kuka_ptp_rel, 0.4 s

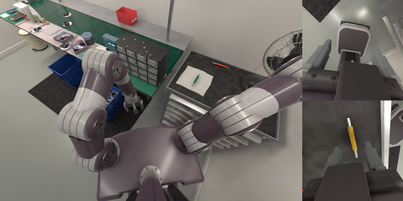R joints 74 25 19 87 0 49 60, 183 -603 358, 1 -1 -100, -72 70 -1, 55. L joints -25 28 30 111 0 11 25, 346 56 208, 0 0 -100, 0 -100 0, 94. Torso joints 737. Base. Camera 6 -12 930, 47 -7 -88, -15 -99 0

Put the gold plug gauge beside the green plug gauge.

R: PTP_REL {A1 0.03, A2 0.32, A3 -0.06, A4 -0.30, A5 -0.02, A6 0.03, A7 -0.01}
L: PTP_REL {A1 0.03, A2 0.04, A3 -0.01, A4 -0.04, A5 0.03, A6 0.03, A7 -0.06}
